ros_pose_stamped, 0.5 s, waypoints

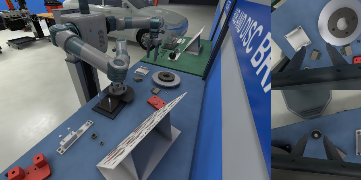R 321 31 50, 0 0 -100, 37 93 0, 53. L 500 201 180, 0 0 -100, 92 -38 0, 71. Base. Camera 838 -722 607, -36 70 -62, 88 48 2
right_pose: {position: {x: 0.3213, y: 0.0305, z: 0.0503}, orientation: {x: -0.188, y: -0.982, z: 0.000, w: 0.001}}
right_gripper: {position: 0.0527}
left_pose: {position: {x: 0.5001, y: 0.2015, z: 0.1800}, orientation: {x: -0.831, y: -0.556, z: -0.001, w: 0.000}}
left_gripper: {position: 0.0710}
base: {forward: 0.0000, left: 0.0000, turn_left: 0.000}

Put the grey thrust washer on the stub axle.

right_pose: {position: {x: 0.3215, y: 0.0308, z: 0.0239}, orientation: {x: -0.256, y: -0.967, z: 0.000, w: 0.001}}
left_pose: {position: {x: 0.5003, y: 0.2013, z: 0.1800}, orientation: {x: -0.831, y: -0.556, z: -0.001, w: 0.001}}
left_gripper: {position: 0.0702}
